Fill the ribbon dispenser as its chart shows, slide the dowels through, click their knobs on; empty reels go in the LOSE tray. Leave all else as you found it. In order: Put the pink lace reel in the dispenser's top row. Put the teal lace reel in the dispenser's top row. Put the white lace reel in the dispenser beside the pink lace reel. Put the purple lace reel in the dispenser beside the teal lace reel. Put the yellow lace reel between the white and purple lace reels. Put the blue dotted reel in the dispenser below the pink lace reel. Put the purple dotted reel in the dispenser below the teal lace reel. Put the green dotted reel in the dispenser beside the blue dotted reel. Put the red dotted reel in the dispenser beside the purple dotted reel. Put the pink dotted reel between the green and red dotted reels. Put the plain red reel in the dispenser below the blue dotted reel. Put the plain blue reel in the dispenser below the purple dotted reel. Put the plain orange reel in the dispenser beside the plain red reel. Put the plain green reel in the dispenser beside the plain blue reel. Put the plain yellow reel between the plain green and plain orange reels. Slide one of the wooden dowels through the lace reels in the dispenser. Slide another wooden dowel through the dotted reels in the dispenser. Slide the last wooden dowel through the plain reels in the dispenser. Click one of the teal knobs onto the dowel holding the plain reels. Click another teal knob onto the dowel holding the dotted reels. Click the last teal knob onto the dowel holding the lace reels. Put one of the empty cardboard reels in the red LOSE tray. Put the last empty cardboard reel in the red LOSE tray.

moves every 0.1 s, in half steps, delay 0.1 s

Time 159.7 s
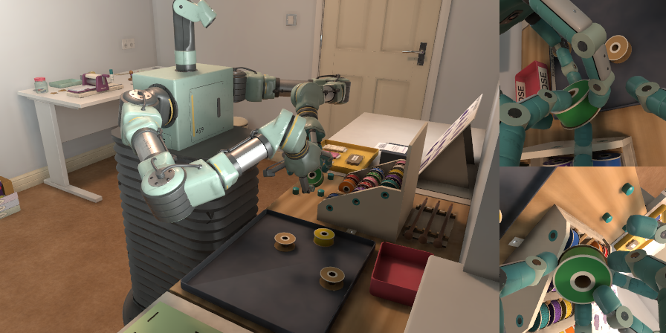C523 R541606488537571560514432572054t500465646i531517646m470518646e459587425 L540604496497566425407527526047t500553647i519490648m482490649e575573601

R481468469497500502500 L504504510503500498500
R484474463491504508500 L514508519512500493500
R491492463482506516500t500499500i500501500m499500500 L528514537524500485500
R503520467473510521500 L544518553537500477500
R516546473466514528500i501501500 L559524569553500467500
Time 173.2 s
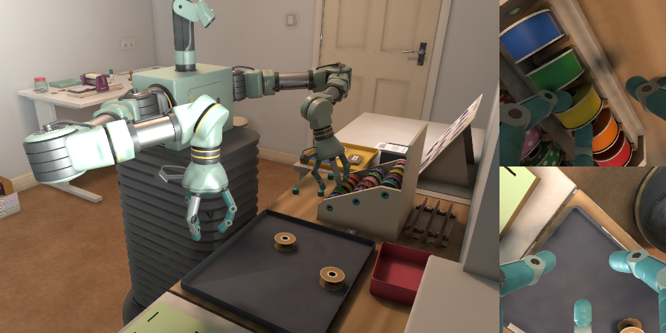C523 R475613434496599491535510593057t500463647i532518647m469518646e412564417 L567629524532593480421537549046t500553647i518490648m482491648e575562600

hold
L499500503
hold
hold
L499498503
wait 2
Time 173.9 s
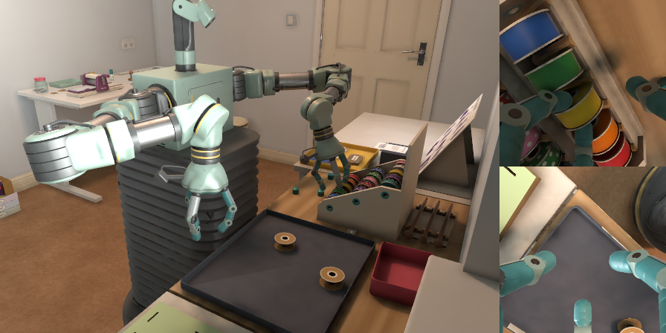C523 R475613434496599491535510593057t500463647i532518647m469518646e412564417 L567629524532593480421537549046t500553647i518490648m482491648e575562600

hold
Li503498500m497498500
Li504498500m496498500
hold
hold
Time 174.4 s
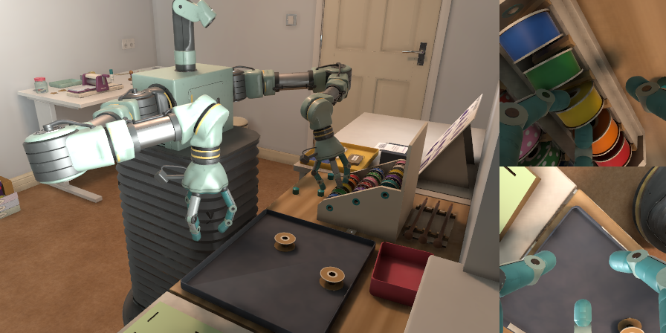C523 R475613434496599491535510593057t500463647i532518647m469518646e412564417 L567629524532593480421537549050t500553647i520489648m480489648e575562600

Li499500500m501500500
hold
Li498501500
Li500500499
Lm499499499
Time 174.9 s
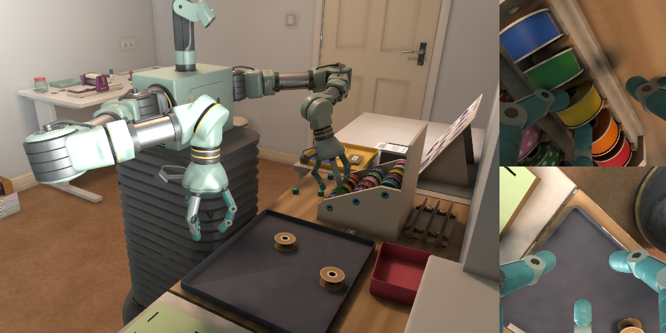C523 R475613434496599491535510593057t500463647i532518647m469518646e412564417 L568629524532593480421537549049t500553647i520489648m480489648e575562600

hold
hold
hold
L498488504t500496500i502499500m499499500
L494476506t500488500i501499499
L492454510502502499500t500488500
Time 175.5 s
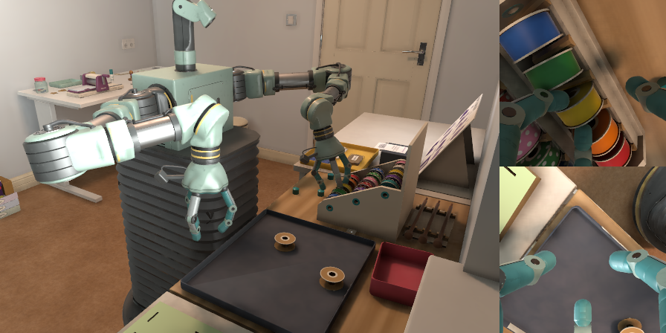C523 R475613434496599491535510593057t500463647i532518647m469518646e412564417 L567629524532593480421537549050t500552647i521488647m479488647e575562600

L493438511505508497500t500488500
L500434519513522494500t500488500i501500500
L510440524521538489500t500487500
L524454532533556484500t500496500i499501500m501501500
L537466536541568479500t500498498i495503498m506503497
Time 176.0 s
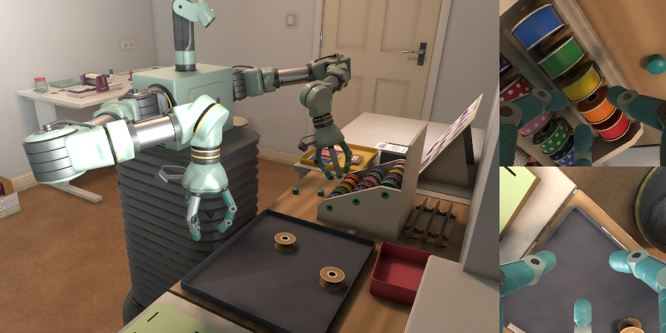C523 R475613434496599491535510593057t500463647i532518647m469518646e412564417 L567619527533593482427536558038t500532647i521488646m478488647e574554602

L546476540547576478500t500496500i500499500m500499500
L549480541549580477500t500495499i497501499m503501499
L549482541549582477500t500492498i494504497m506504497e500508519
L547482542551582476500t500498501i502499501m498499501e501512521
L547482542551582476500t500500501
